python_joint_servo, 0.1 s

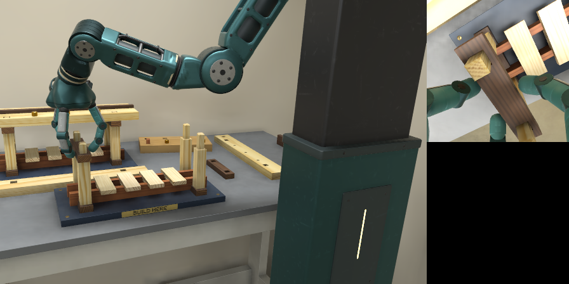R joints -76 23 85 -28 -81 -137, 242 442 144, -1 -3 -100, -86 -50 3, 45, tips 0 -29 152, 29 17 153, -25 15 151. Torso joints 812. Base. Camera -656 543 425, 86 -42 -28, -42 -90 5
arm.servo_j([-1.326, 0.406, 1.487, -0.484, -1.419, -2.396])
arm.gripper.move(0.045)
arm.move_thumb(0.000, -0.029, 0.152)
arm.move_index(0.029, 0.017, 0.153)
arm.move_middle(-0.025, 0.015, 0.151)
torso.move(0.812)
base.move(0.000, 0.000, 0.000)

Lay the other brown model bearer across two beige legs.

arm.servo_j([-1.326, 0.406, 1.488, -0.484, -1.419, -2.396])
arm.gripper.move(0.049)
arm.move_thumb(0.000, -0.032, 0.153)
arm.move_middle(-0.028, 0.016, 0.153)
